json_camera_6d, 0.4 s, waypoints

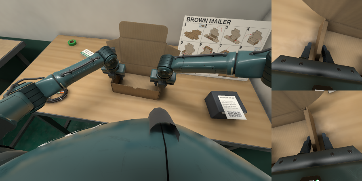R 132 -33 665, 7 31 95, 98 17 -13, 36. L -100 -76 702, 7 31 95, 98 17 -12, 36. Base. Head 9 54. Camera 554, 0 -59 -81
{"right": {"position": [0.132, -0.033, 0.665], "rotation": [0.202, -0.937, 0.285, 0.977, 0.170, -0.131], "gripper": 0.036}, "left": {"position": [-0.100, -0.076, 0.702], "rotation": [0.201, -0.936, 0.289, 0.977, 0.171, -0.124], "gripper": 0.036}, "base": [0.000, 0.000, 0.000], "head": [0.162, 0.944]}

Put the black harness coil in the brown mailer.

{"right": {"position": [0.140, -0.078, 0.567], "rotation": [0.217, -0.800, 0.559, 0.976, 0.175, -0.129], "gripper": 0.036}, "left": {"position": [-0.116, -0.118, 0.624], "rotation": [0.307, -0.778, 0.548, 0.952, 0.247, -0.183], "gripper": 0.039}, "base": [0.000, 0.000, 0.000], "head": [0.163, 0.944]}
